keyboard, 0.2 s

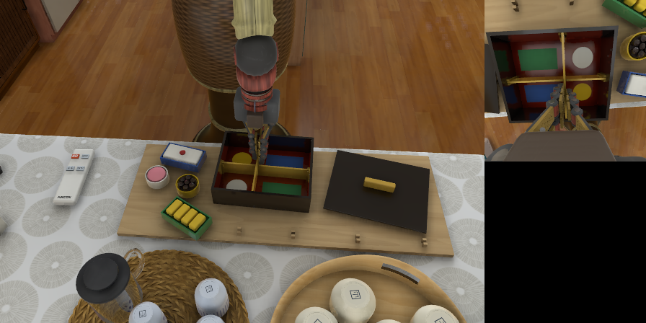R 8 727 647, 1 100 0, -99 1 15, 2. Camera 792, -3 76 65, 100 4 0

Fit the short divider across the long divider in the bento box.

> f5 x2
